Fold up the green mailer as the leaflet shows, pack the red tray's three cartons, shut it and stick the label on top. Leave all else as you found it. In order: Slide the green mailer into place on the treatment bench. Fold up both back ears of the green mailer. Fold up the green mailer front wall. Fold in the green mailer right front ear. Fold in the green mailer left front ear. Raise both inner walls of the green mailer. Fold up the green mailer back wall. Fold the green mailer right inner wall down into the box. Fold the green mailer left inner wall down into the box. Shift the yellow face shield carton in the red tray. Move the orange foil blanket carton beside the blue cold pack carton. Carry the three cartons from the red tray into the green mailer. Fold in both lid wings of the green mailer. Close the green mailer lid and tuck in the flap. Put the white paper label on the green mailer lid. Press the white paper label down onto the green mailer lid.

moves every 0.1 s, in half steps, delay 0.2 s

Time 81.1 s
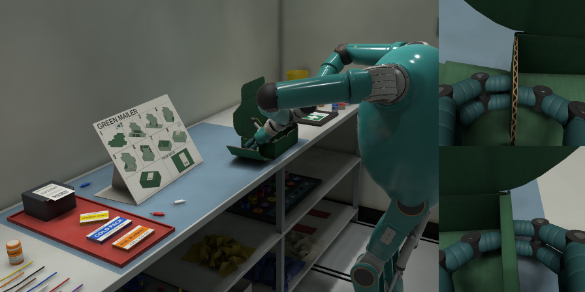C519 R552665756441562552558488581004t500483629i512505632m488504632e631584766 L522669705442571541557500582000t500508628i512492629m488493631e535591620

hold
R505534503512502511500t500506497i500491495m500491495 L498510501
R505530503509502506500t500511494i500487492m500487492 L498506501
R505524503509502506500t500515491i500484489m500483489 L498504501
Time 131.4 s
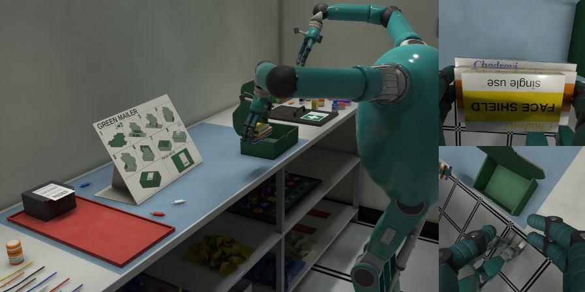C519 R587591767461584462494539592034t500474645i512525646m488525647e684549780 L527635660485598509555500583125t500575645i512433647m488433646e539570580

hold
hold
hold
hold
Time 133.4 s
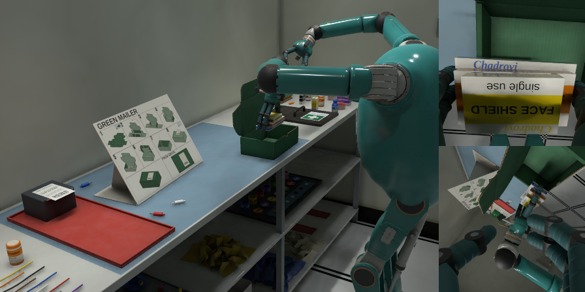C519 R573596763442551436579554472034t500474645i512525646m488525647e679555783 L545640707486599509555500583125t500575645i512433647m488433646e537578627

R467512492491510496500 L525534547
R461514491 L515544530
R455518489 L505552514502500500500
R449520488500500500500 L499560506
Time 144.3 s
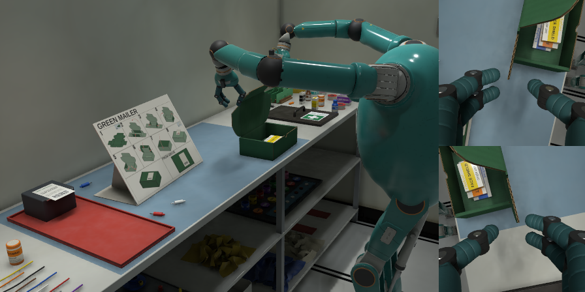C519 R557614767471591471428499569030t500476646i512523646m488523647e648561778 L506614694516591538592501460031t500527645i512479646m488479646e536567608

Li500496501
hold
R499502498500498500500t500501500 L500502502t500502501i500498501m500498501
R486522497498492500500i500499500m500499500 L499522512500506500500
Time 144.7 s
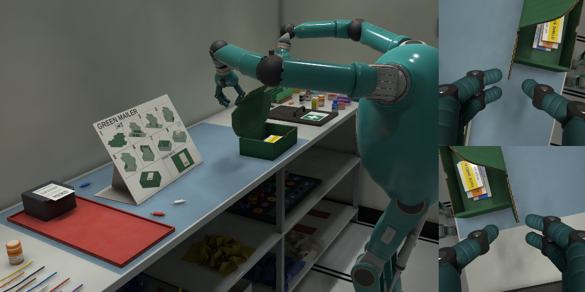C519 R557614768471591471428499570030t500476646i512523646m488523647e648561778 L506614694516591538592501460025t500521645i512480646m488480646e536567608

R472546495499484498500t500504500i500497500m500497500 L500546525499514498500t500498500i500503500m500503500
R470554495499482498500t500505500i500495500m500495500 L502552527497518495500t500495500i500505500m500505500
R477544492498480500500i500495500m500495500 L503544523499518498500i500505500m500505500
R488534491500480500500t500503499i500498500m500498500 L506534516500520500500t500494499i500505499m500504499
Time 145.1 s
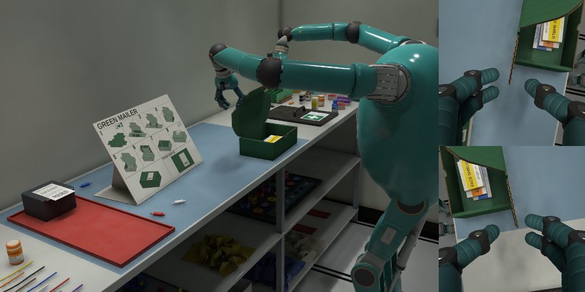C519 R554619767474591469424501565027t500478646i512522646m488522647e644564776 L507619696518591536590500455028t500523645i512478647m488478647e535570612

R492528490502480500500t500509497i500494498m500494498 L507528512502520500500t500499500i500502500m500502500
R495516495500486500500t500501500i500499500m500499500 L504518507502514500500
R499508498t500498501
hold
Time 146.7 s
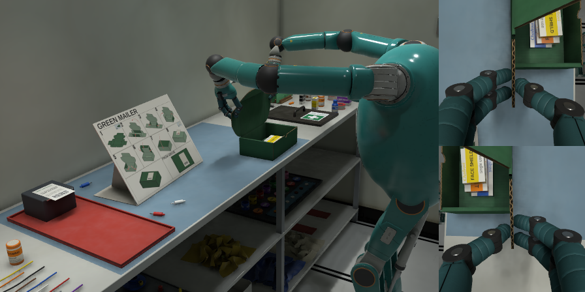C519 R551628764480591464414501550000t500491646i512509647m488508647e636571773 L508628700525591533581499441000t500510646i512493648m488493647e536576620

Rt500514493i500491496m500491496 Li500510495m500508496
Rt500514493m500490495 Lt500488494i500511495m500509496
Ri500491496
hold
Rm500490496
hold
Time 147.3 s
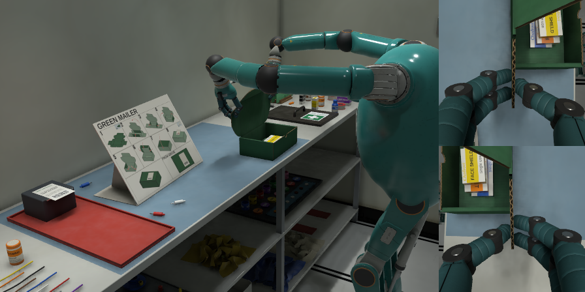C519 R551628764480591464414501550000t500493645i512508646m488507646e636571773 L508628700525591533581499441000t500509645i512494647m488494646e536576620

R500500500500502500500 L500500498500498500500
R505498495500516500500 L507500496500484500500
R513498489498534501500 L515498491500466498500
R521498480497552503500 L525498490502448499500
R523500473497566503500e566458526 L533500490504432499500e501470422
R518500467497570505500e552444513 L536500496506430501500e505450437
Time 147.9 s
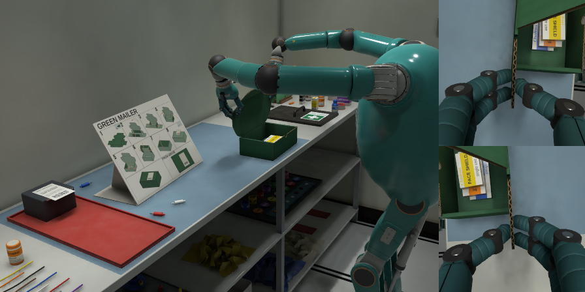C519 R552628763476591466421501561000t500493645i512508646m488508647e641569775 L509628699521591536588499452000t500509645i512494646m488494646e535575614

R512500466497566505500e534446502 L536500503506436501500e511438464
R509500465497562505500t500512494m500488494 L535500507506438499500e513438482
R506502466498558508500 L535502509508440500500
R502502466498558510500 L532502512510440502500
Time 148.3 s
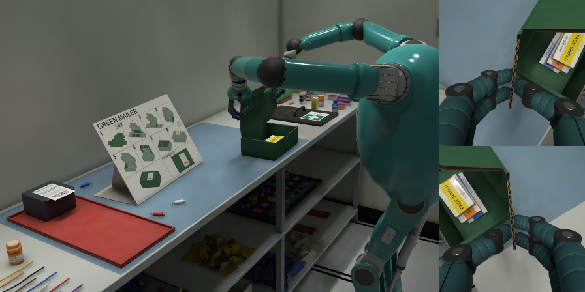C519 R556628758459590483460499592000t500493645i512508646m488508647e652559779 L515628697499590544600501499000t500509644i512494647m488493646e536565601

R500502467498558510500m500490496 L530504513509442504500
R497504468500558508500e467468473 L527504515509442504500
R495506468502560509500e454476470 L526504519509440504500
R492506467502562511500i500488495e444490468 L525506523511436507500
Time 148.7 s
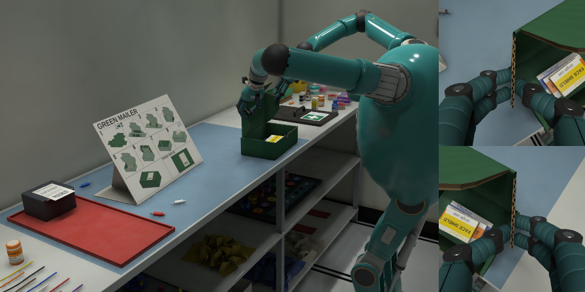C519 R557628752450587503503499600000t500493645i512509646m488507646e652551776 L522628699477587544590502543000t500509644i512493647m488494646e538557601

R492508467503562513500e436502466 L528508521512438509500
R499510471506548518500 L528510513514454512500
R511518472510530519500 L528516505515472516500t500489495i500513494
R520524476511514521500 L528524495514486520500
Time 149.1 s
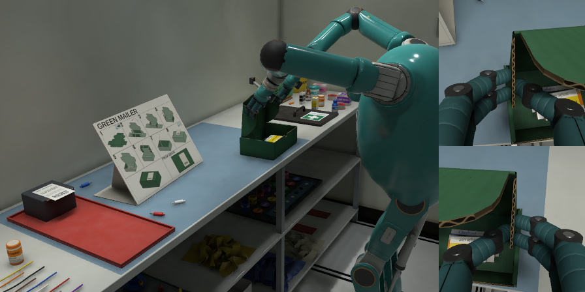C519 R557629746450582527547500588000t500493645i512509646m488507646e641548769 L527629702455582535562500579000t500509645i512493647m488494646e538557612

R524532479513504522500 L528530486514494520500
R525536481512498517500 L527534484512500517500
R523538483511496513500 L522538485510504517500
R520542486513496515500e475540494 L519542488510504519500
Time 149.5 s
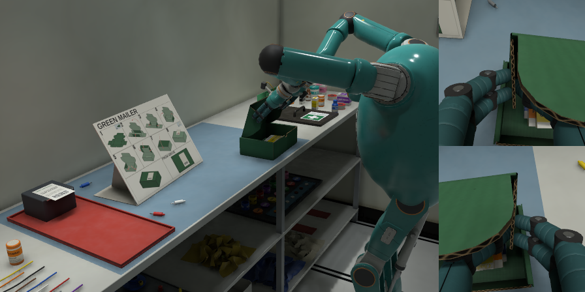C519 R561633741442571540559502581000t500493645i512509646m488507646e635553767 L533633700440572536550498586000t500509645i512493647m488494646e537561618

R517544488513496515500 L517544490510504519500
R513534491510496511500 L512536495507504514500
R505520495507498506500 L504522499502502509500
R499508498 L501510502
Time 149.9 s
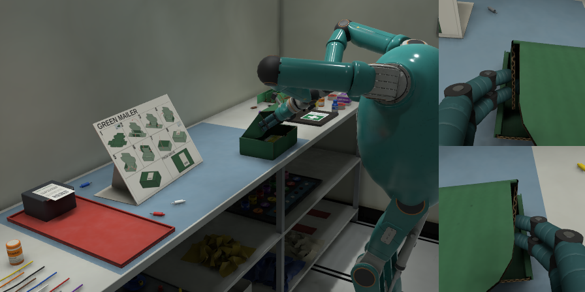C519 R566641738433560544557502582000t500493645i512509646m488507646e631561767 L538641697433560543553498585000t500509645i512493646m488494646e536571620

R497504497502498500500
hold
hold
Rt500509496i500491497m500493497 Lt500485493i500514494m500511495
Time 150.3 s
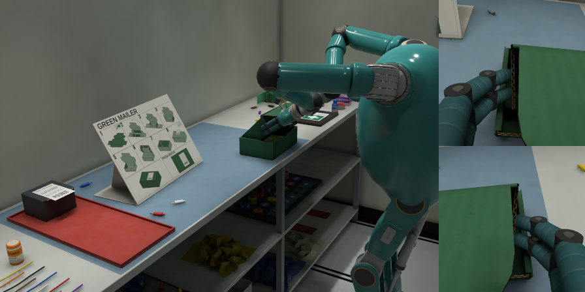C519 R567643738431557545556502583000t500493645i512509646m488507646e629565766 L539643696431556545553498585000t500509645i512493646m488494646e536574621

Rt500503499i500497499m500498499 Lt500477487i500520490m500517491
Rt500499500i500501500m500501500 Lt500475485i500523489m500520490
Rt500498500i500502500m500502500 Li500523488
Rt500497500i500502500m500503500 Lt500475485
Rt500496500i500503500m500504500 Lm500520489
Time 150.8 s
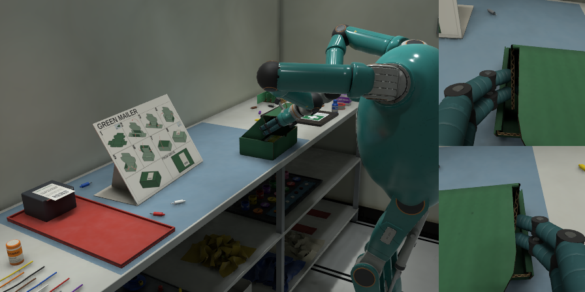C519 R567644737431557545556502583001t500492646i512511646m488509647e629565766 L539644696431557545553498585000t500508645i512494646m488495646e536574621

Rt500488500i500511500m500512500
Rt500489500i500512499m500512499
Ri500511499m500511499
R500500502t500496500i500502500m500506499
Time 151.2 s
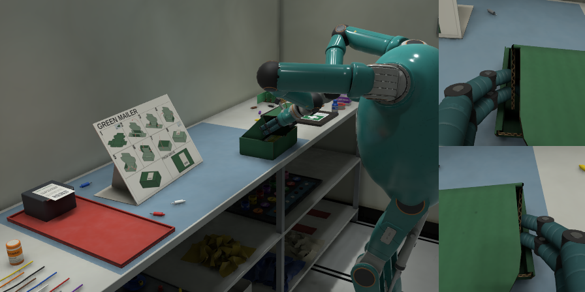C519 R567644737431557545556502583017t500484646i512519647m488518647e629565766 L539644696431557545553498585000t500508645i512494646m488495646e536574621

Ri500497501
Rm500498500
Rm500496501 L498502501
L496502501
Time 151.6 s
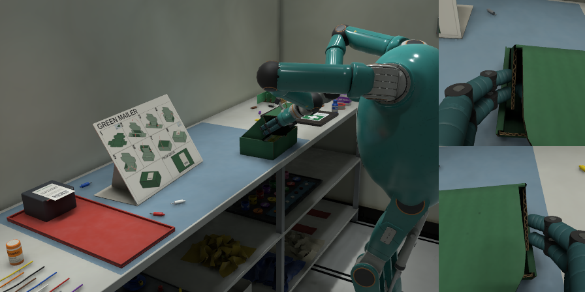C519 R566644738431557545556501583029t500478646i512523647m488526646e629565766 L539644696431557545553498585000t500508645i512494646m488495646e536574621

Rm500497500 L494502499
R505504495503498497500i500498500m500497500 L495502497
R513508491504494491500 L493504494
R523516483506486485500i500498499m500497499 L495504495500500500500i500520489
R533518481509482480500m500497499 L497502497
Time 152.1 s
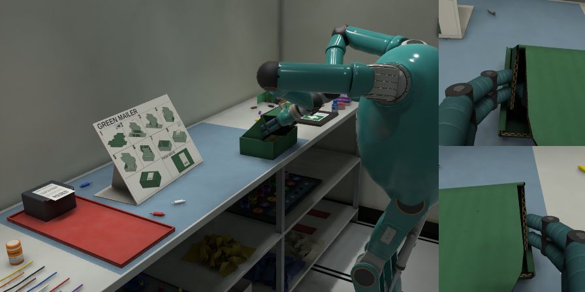C519 R567644737431557545555500583027t500478646i512522647m488523647e629564766 L539644696431557545553499584000t500508645i512495646m488494646e536574620

R537512499505486481500m500499500
R536500523497494485500e536472521
R541490551494498490500m500501500e565462537
R547484567494498490500t500496500i500504500m500505500 Li500519491m500522488
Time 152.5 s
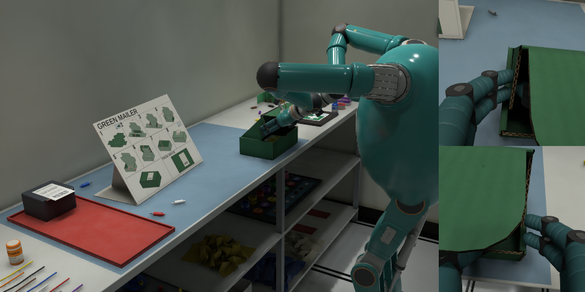C519 R574647735435563541545490588025t500478646i512521646m488520646e630562766 L538644695431556545554499584000t500508645i512495645m488494647e536574619

R535474558492492484500t500488500i500513500m500513500
R518466537491484479500t500486500i500515500m500515500
R504458524492470473500m500511500
R499454520491458469500i500506500e568416484
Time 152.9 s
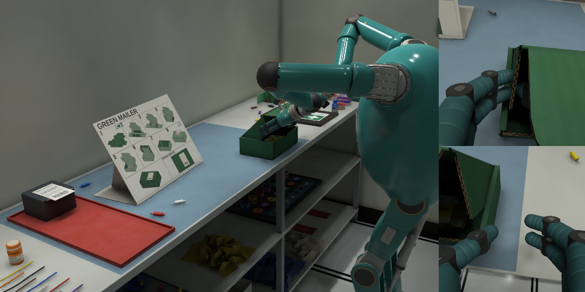C519 R582644747440571536541490590034t500473646i512525646m488525647e647553775 L538644695431556545554499584000t500508645i512495646m488494647e536574619

R496452516492456473500e548418471
R496458509495460480500e522426460
R497468505498466483500e502436457
R494468507502468484500e503458470 Le499496504
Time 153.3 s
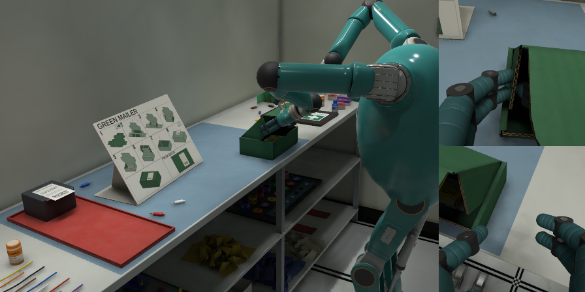C519 R583634751449585516514490599055t500464646i512536646m488536647e662536772 L538644695431556545554499584000t500508645i512495646m488494647e536574619

R491468502504462484500e515494499
R484456490511446488500e523524522
R478456480519430488500e513540532 L500502502
R463452466529418491500e485536521
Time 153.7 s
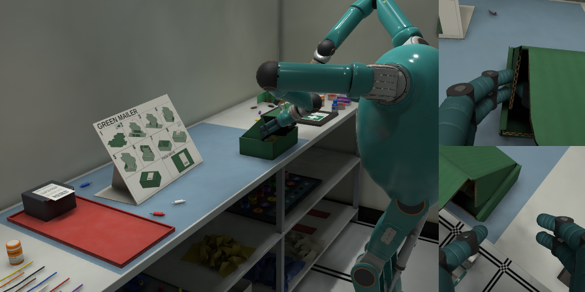C519 R582627752457590504486489598055t500463646i512536646m488536647e664528767 L538644695431556545554499584000t500508645i512495646m488494647e536573620

R445450445534406494500
R436462433530422495500
R439484431517456496500
R445502429505484497500
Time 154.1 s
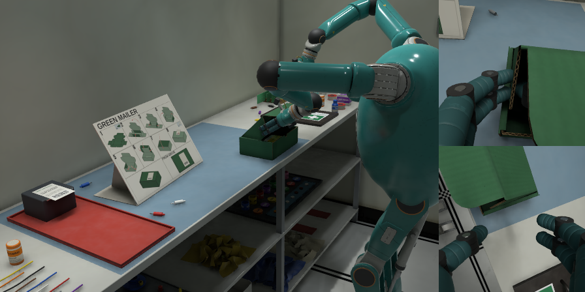C519 R574616744464593497432476570055t500463646i512536646m488536647e661534770 L538644695430556545553499585000t500508645i512495646m488494647e536573620

R450514426e428494456
R461518433498500500500e438496458
R472514448e456500469
R485510470
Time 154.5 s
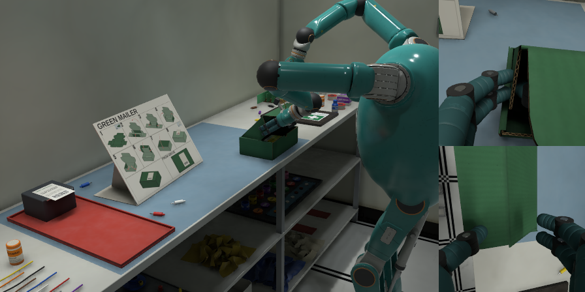C519 R562616729467594497419474553055t500463646i512536646m488536647e644533762 L538644695430556545553499585000t500508645i512495646m488494647e536573620

R492502490
hold
Lm500523487
hold
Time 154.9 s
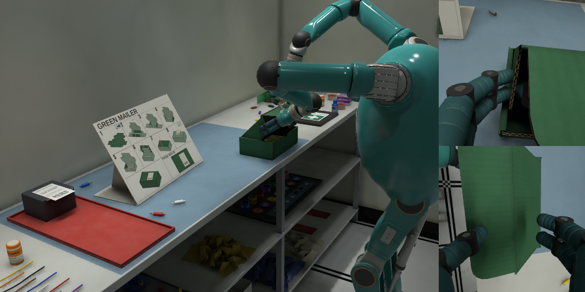C519 R558618721467594497419474553055t500463646i512536646m488536647e637533757 L538644695430556545553499585000t500508645i512495646m488494647e536573620

hold
R500500500
Lt500476485i500518491m500522487
R502510500 Lt500488494i500509496m500511495
R506526501 Lt500501500i500500501m500500501
R510532502501502502500 Lt500501500i500498500m500498500
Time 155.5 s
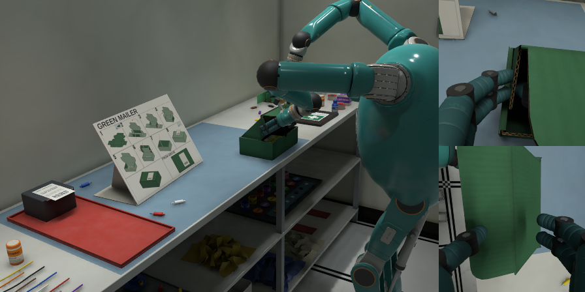C519 R558618721467594497419474553055t500463646i512536646m488536647e637533757 L538644695430556545553499585000t500508645i512495646m488494647e536573620

R508528502 Lt500502500i500497500m500497500
R506520501 L502502500498502500500t500503499i500496499m500497499
L506502501496504501500t500509500i500490500m500490499
Rt500497500 L521506497488512499500t500514500i500487500m500488500
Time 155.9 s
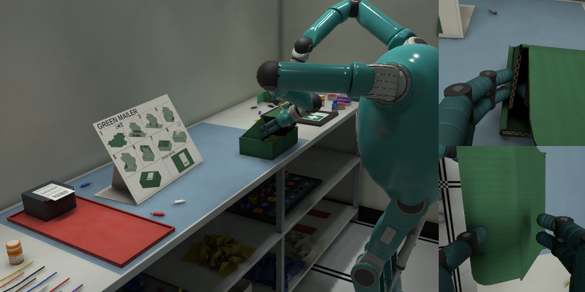C519 R560623721466594497420472554054t500465645i512536646m488536647e637534758 L538644695431557545554499584002t500511645i512493646m488491647e536573620

R500508502t500497501 L540514489476522498500t500514500
Rt500497501 L526512469474520496500t500509500
L495500443483510492500t500501501i500496501m500497500
L462486429491504485500t500506501i500489501m500490500
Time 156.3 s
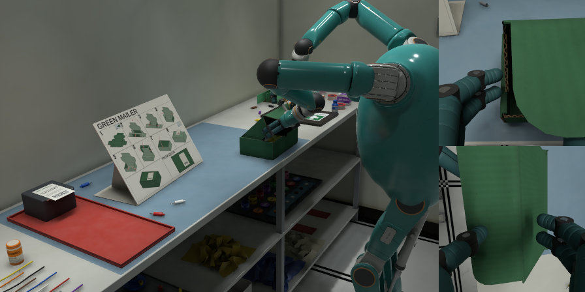C519 R560625721466594497420473554055t500463645i512536646m488536647e636535758 L544647693436562545563509577028t500525645i512481646m488480647e536572621

L439478428495504480500t500507500i500488500m500488499e508442366
L432476448501508469500t500507500i500490500m500490500e522450359
Rt500499500 L432478481510514459500e528474375
L433478504513518456500e526486412
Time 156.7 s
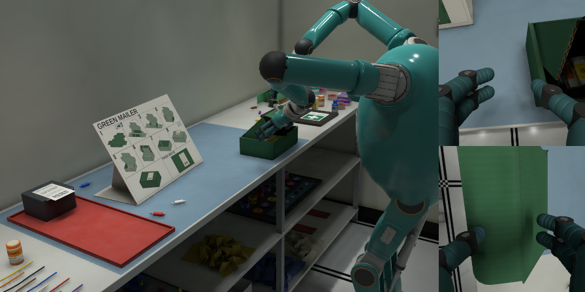C519 R560625721466594498420473554056t500462646i512536646m488536647e636535758 L535644678446572543567506574044t500532646i512471647m488470646e537563601

L439484524503514464500
L446492544490510473500
L450498554481508475500e484494574
Rt500500499 L452500554479506474500e481522571
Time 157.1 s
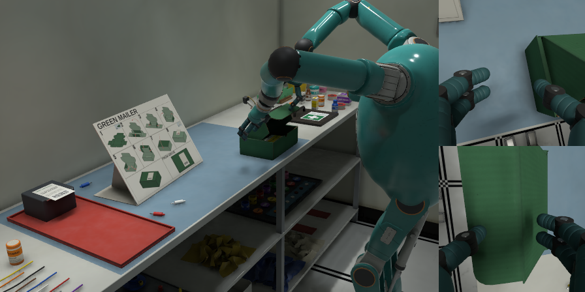C519 R560625721466594498420472554056t500462646i512536646m488536647e636535758 L521640680473582550572483567050t500534646i512467647m488467647e541558584

L456506555481504475500
L459508560481504477500
Rt500501500 L458508562480504479500
L467508568484504482500
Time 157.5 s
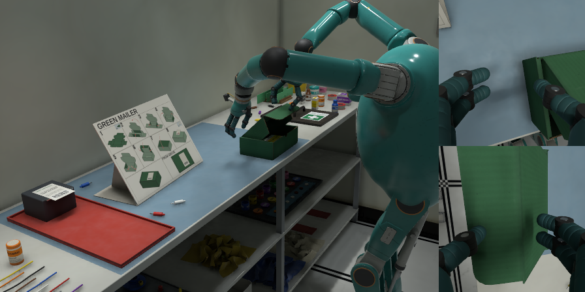C519 R560625721466594498420473554056t500462645i512536646m488536647e636535758 L510641692491592538571479567050t500534646i512467647m488467647e537560600

L494512583487502485500
L520516595490498489500
L529518602492498492500
L532526588493498494500
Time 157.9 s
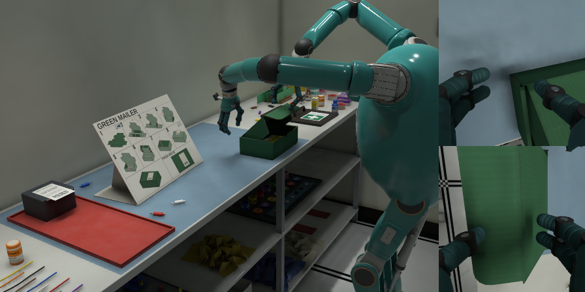C519 R560625721466594498420473554056t500462645i512536646m488536647e636535758 L507643709505596527570477568050t500534646i512467647m488467647e538569625

R500502500t500501501 L538540565497498497500
R498516500505500505500 L537552536
R498536501511502515500 L536562513
R495548503512500517500e479494476 L527554500500500500500
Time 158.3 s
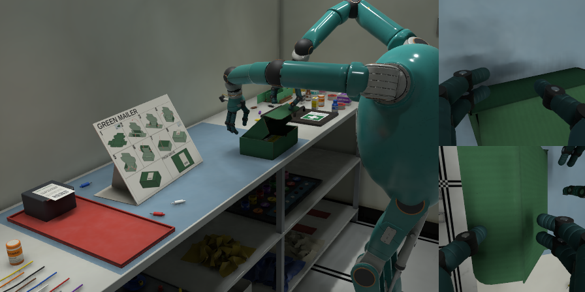C519 R560625722465594498420472554056t500463646i512536646m488536647e636535758 L515650726508597523568478570050t500534646i512467647m488467647e546578647

R493550502512500517500e474506481 L511528497
R493538504511500515500e478514490
R495524503506500510500e488512499
hold
